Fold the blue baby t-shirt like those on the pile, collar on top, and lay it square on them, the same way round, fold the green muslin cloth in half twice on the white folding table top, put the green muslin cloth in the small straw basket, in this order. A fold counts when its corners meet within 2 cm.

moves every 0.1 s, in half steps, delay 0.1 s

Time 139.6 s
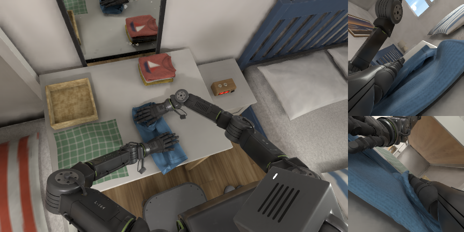C565 R505742349462591483416458465024t546587563i523621581m504627589r485622582l467603572e593688322 L522743314539591516421542456025t547413562i522380582m504371585r485378582l467397572e447664261

R519416502501512496500i500500499 L480416494497490505500
R523422503502522489500e573464531 L472422494492480510500
R523432503501532485500i500500499e569454534 L467434497491472512500
R523446501500536484500 L465446498489468515500
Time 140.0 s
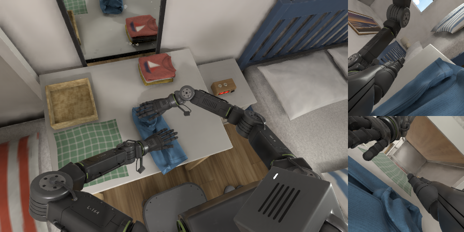C565 R508730350464593488412462471024t547587562i523620581m504627589r485622582l467603572e604685326 L518730314535592517423538449025t547413562i522380581m504371585r485378582l467397572e442654257

R521456501498538484500 L465456500489466515500i500500501
R521462501498540484500i500500501 L465462500489466513500
R521466501496540484500 L466466502489466513500
R521466501496540484500 L464466504490464510500
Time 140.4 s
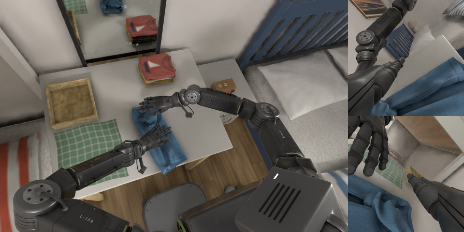C565 R511723351472596495404472492024t547587562i523621581m504627589r485622582l467603572e614676332 L511723314524596516432528432025t547413562i522380582m504371585r485378582l467397572e439646251

R521466501495540487500 L464466504490464509500
R523466503493542489500 L462468506489464507500i500500499
R525466501492542492500 L463468508488464503500
R527468502490542492500 L461468511488464501500
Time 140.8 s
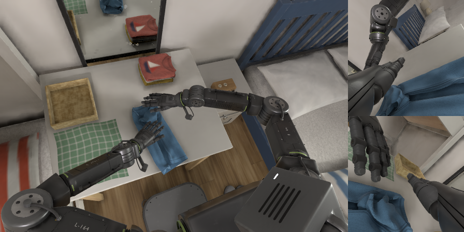C565 R515718352478598498403478513024t547587562i523620582m504627589r485622582l467603572e618668335 L505718315517598514445521420025t547413562i522380582m504371585r485378582l467397572e437643246

R527468502490542492500 L460468515490464500500
R527468502490542492500 L459468518487464499500
R527470502488542492500e513490501 L459470519487464499500i500500501
R527472502488540492500 L460472521487464497500
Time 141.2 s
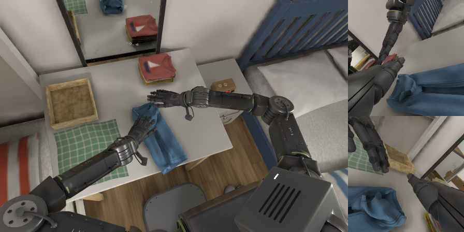C565 R519713352482598497408484537024t547587562i523620582m504627589r485622582l467603572e622667334 L498713317514598511463516408025t547413562i522380581m504371585r485378582l467397572e436640242

R527476502486540493500 L461476525487466497500
R527478500486540493500 L459478528485466497500
R527482500487538495500 L461480527485466497500
R524486499488534494500 L465484526487470497500i500500499
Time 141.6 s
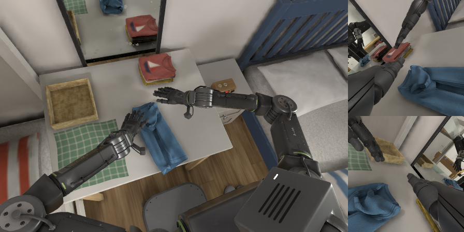C565 R524708353485599493421493561024t547587562i523620582m504627588r485622582l467603572e624665335 L490708321515599505485507401025t547413562i522380582m504371585r485378582l467397572e436637242

R522488499489528496500 L472488521489474496500e505484515
R518492498491522496500 L479492517491482498500e506482517
R512494499493516497500 L486494511493486497500
hold
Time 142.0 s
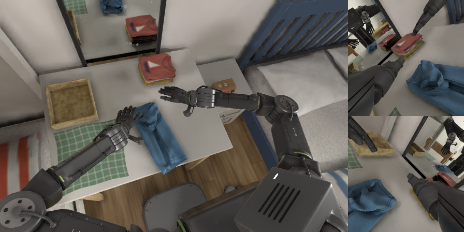C565 R527706353486598489432499574024t547587562i523620582m504627588r485622582l467603572e625665334 L485706325517599501500501400025t547413562i522380581m504371585r485378582l467397572e437634244

R503498497
Li500500501
hold
hold
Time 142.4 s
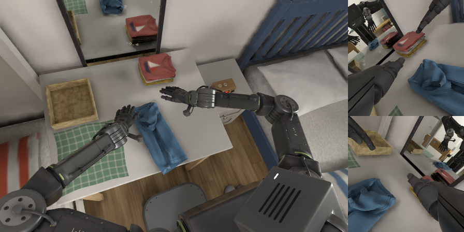C565 R528706353486598489434500575024t547587562i523620582m504627588r485622582l467603572e625665334 L485706326518598500502500400025t547413562i522380581m504371585r485378582l467397572e437634245

hold
Lt506504502i500502503m500501501
Lt518523514i499511511m501509508r501515512l500504504
Lt515548530i499518516m501521516r503553519l503527515
Lt491570538i498524517m501533517r505581495l512559506
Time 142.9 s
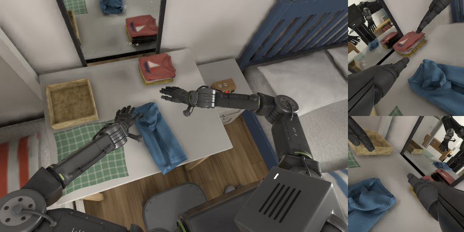C565 R528706353487598489434500575024t547587562i523620582m504627588r485622582l467603572e625665334 L485706326518598500502500400027t553418566i522383585m504373587r485381584l467398572e437634245

Lt452578529i499517511m501530512r505571466l515564480
Lt455555515i499514507r502537456l509542466
Lt466531501r501508473l505514473
Lr501501491l504501490
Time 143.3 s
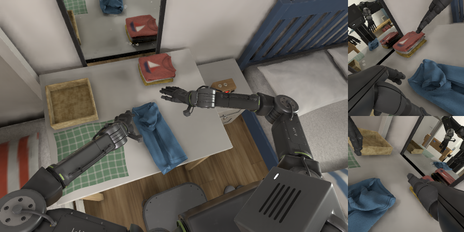C565 R528706353487598489434500575024t547587562i523620582m504627588r485622582l467603572e625665334 L485706326518598500502500400081t522503606i520408603m505409605r491466561l480467558e437634245

Rm500499500 Lt493505498m500501500r500500497l502500495
Rt506496503i500497503m500499501 Ll501500497
Rt518477515i499489511m500493506r500486512l500496504
Rt514452530i498481517m501481511r502447519l503475515 Ll500500499
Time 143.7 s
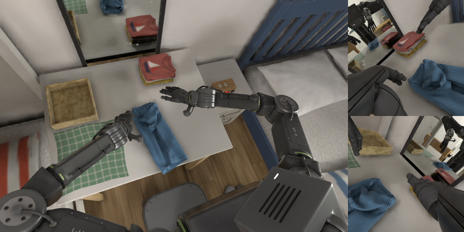C565 R528706353487598489434500575024t550585563i522619583m504625591r485621582l467603572e625665334 L485706326518598500502500400081t513510603i520410604m505410605r491466555l482467551e437634245

Rt490431539i498474518m501471513r505419495l511442507
Rt452423528i499482511m501471508r506429466l514436480
Rt456445514i499487507m501483503r502463456l510456465
Rt467469501l506485473
